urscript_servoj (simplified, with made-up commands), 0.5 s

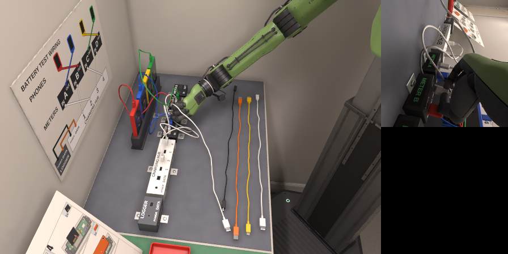R joints -20 37 67 26 -29, 399 -473 51, 70 -53 -49, 66 74 13, 2, tips 17 35 106, 18 58 109, 6 45 63, -10 43 56. Torso joints 879. Base. Camera 778 227 824, -38 -57 -73, -83 55 0
servoj([-0.3488, 0.6400, 1.1678, 0.4453, -0.5039])
rq_move(251)
set_thumb([0.017, 0.035, 0.106])
set_index([0.018, 0.058, 0.109])
set_middle([0.006, 0.045, 0.063])
set_ring([-0.010, 0.043, 0.056])
set_torso([0.879])
set_base([0.000, 0.000, 0.0000])

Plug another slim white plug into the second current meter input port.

servoj([-0.3435, 0.6406, 1.1294, 0.5156, -0.4814])
rq_move(255)
set_thumb([0.019, 0.051, 0.097])
set_index([0.021, 0.042, 0.099])
set_middle([0.006, 0.045, 0.062])
set_base([0.000, 0.000, 0.0006])
